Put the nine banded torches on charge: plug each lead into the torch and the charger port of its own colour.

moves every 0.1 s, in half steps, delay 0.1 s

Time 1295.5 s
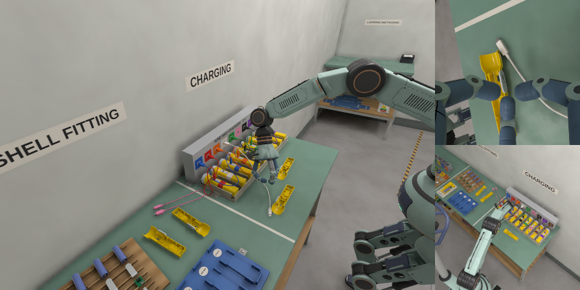C532 R544647413508583445488556582016t500483633i514509632m488507643e611552426

R514500455500494500500m497501503 B511499483
R519498452498492500500m497501502 B513499481
R519500448498492500500 B513499480
R517500447500492500500m499501501 B513499480
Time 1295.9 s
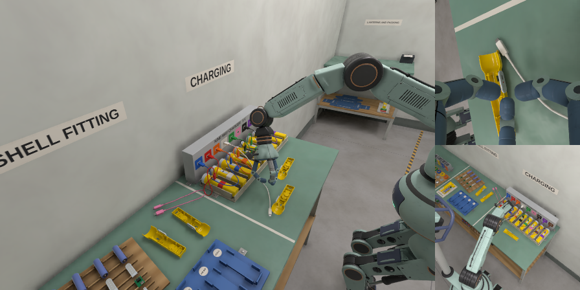C532 R544647413508583444488556582019t500483633i514509632m484509646e609548428

R519500448500492500500 B513499480
R517500449500492500500 B512499482
R514500457500494500500 B511499484
R513498465500496500500 B509499487
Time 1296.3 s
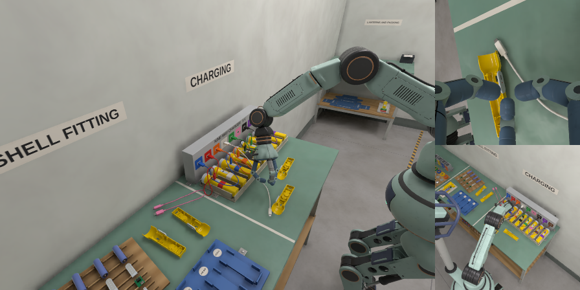C532 R544647413508583445488556582019t500483633i514509632m483510647e606544430

R508498477500496500500 B506499490
R505500486 B503499495
R503500494
hold
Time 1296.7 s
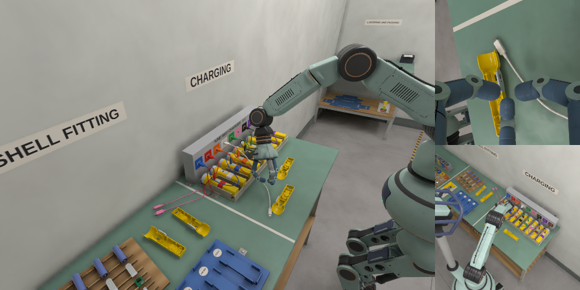C532 R544647414508583445488556582019t500483633i514509632m483510647e605542431

hold
hold
R500508496502498500500
R501516490504494500500
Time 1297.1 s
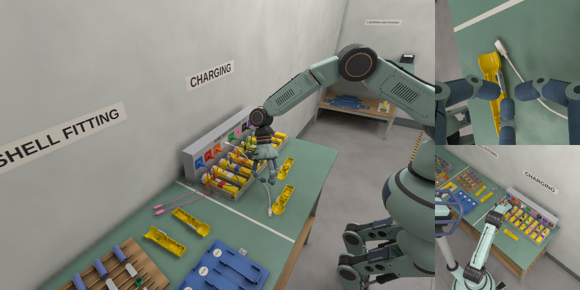C532 R544647414508583445488556582019t500483633i514509632m483510647e605542431

R501522486504490500500
R501524486506488501500
R502526484508486503500
R504528482508484503500
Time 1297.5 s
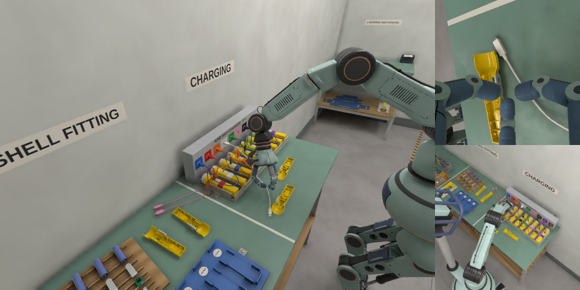C532 R544652411512585449481552583019t500483633i514509632m483510647e603544429

R504530482508486501500
R502530484508488503500
R501530490
R501530494502498500500
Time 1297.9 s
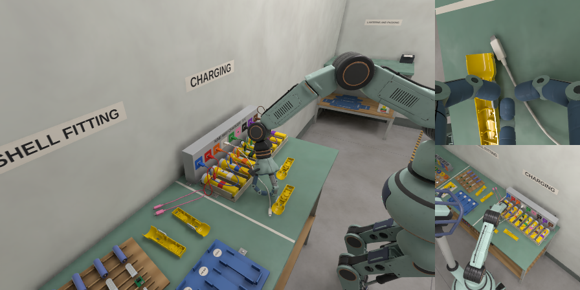C532 R545659408515588455472547583019t500483633i514509632m483510647e601547426

R493522493
R483516490
R475508488
R471504487m500504501
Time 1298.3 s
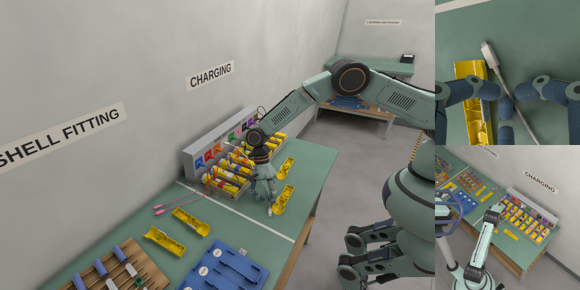C532 R542663406515588456472547584018t500483633i514509632m483507646e598552424

R469504487m500507502
R467502487m500510502
R467504487m499510503
R467504487m499510503
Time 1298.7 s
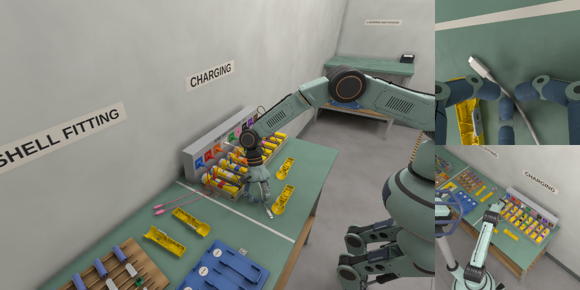C532 R536663403516588456472547584019t500483633i514509632m484508646e596556423

R467504489m499510502
R471500491m499510502
R486494497m499510502
R498488500
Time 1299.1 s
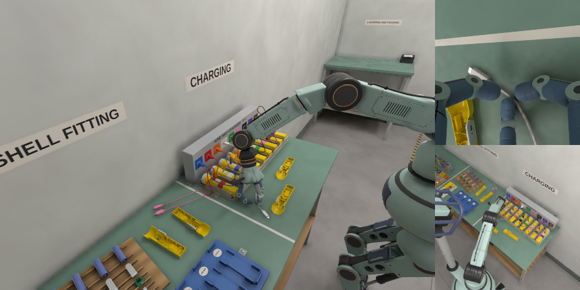C532 R530662401516588456472547584020t500483633i514509632m483512647e594561421

R502490502m499507501
R502494500m499504501
hold
hold
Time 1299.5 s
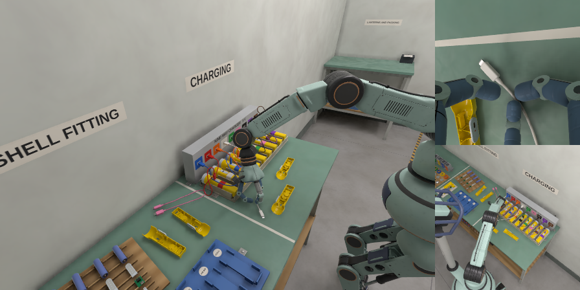C532 R530661401515588455472547584025t500483633i514509632m482520649e594559421

hold
R511498493492498497500m492500498
R519498486486498495500m490496483
R519498486486500497500m492496484
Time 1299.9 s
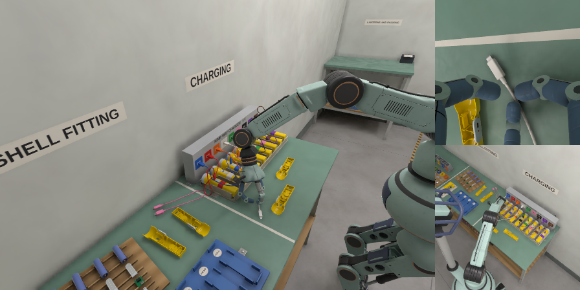C532 R532660399517586451472552581026t500483633i514509632m477518644e594559422

R515498489490500497500m496498488
R509498495494500497500m504496496
Rm511493499
Rt500503498i497498498m503497498
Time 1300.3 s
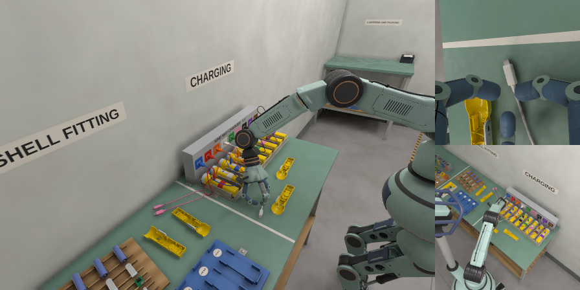C532 R535660398518583447473556578025t500483633i514509632m476514633e595559422

Rt500500499i501500500m503498500
R500502500500502500500t500499500m504498500
R504506498502508500500i501501501m503498501
R506510497502518500500m504498501
